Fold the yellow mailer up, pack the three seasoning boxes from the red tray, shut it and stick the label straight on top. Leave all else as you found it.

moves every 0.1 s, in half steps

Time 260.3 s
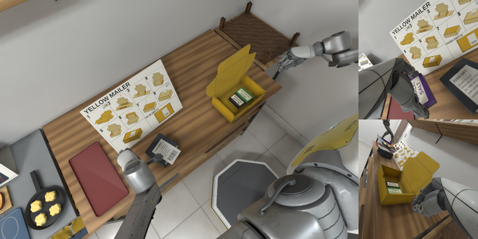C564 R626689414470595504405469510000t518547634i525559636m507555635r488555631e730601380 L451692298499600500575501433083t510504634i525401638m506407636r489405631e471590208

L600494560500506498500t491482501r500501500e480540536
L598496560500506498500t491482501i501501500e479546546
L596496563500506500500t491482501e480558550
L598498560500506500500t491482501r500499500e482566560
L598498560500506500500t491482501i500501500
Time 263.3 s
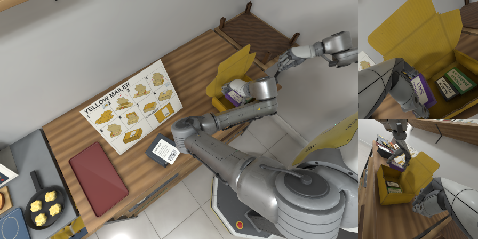C564 R626689414469595504405469510000t518547634i525559636m507555635r488555631e730601380 L563695378500600500561500421083t510504634i526401638m507407636r489405631e504650310

L497498496t490482501r500501500
Lt490482501
Lt490482501
Lt490482501r500499500
Lt490482501
Lt490482501
Lt490482501r500501500
Lt490482501
Lt490482501
Lt490482501r500499500
Lt490482501
Lt490482501
Lt490482501r500501500
Lt490482501
Lt490482501
Lt490482501r500499500
Lt490482501
Lt490482501
Lt490482501r500501500
Lt490482501
Lt490482501
Lt490482501r500499500
Lt490482501
Lt490482501
Lt491482501r500501500
Lt491482501
Lt491482501
Lt491482501
Lt491482501r500499500
Lt491482501
Lt491482501
Lt491482501r500501500
Lt491482501
Lt491482501
Lt491482501r500499500
Lt491482501
Lt491482501
Lt491482501r500501500
Lt491482501
Lt491482501
Lt491482501r500499500
Lt491482501
Lt491482501
Lt491482501r500501500
Lt491482501
Lt491482501
Lt491482501r500499500
Lt491482501
Lt491482501
Lt491482501r500501500
Lt491482501
Lt491482501
Lt491482501r500499500
Lt491482501
Lt491482501
Lt491482501r500501500
Lt491482501
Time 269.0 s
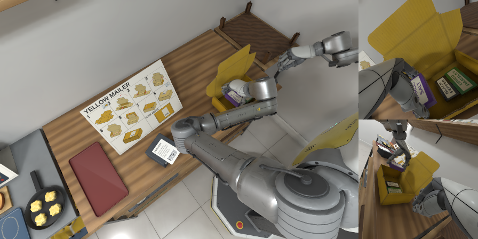C564 R626689414469595504405469510000t518547634i525559636m507555635r488555631e730601380 L563695378500600500561500421083t510504634i526401638m507407636r489405631e503650310

L500512500t491482501
L500546510t491482501i500501500
L500576514t491482501r500499500e518520497
L501584508t491482501e517522493
L500574502t491482501e516522489
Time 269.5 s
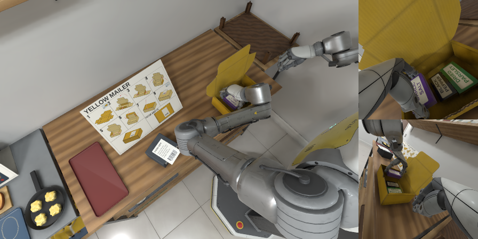C564 R626689414470595504405469510000t518547634i525559636m507555635r488555631e730601380 L563711381500600499561500421083t510504634i526401638m507407636r489405632e506654309

L499562496t491482501r500501500e514520487
L499548496t491482501e511516492
L499536496t491482501
L499524496t494490501m500506499
Lt499498500i500499500m500501500r500499500
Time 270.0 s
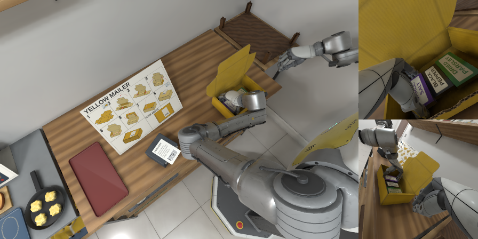C564 R626689414469595504405469510000t518547634i525559636m507555635r488555631e730601380 L563721381500600500561500421084t510505634i526402638m507407636r489406632e509658306

L500502498t500501500i500499500m500499500
Lr500498500
Lm500499500r500498500
Lt500500501i500501500m500499500r500498500
Lt500501500m500498500r500498500
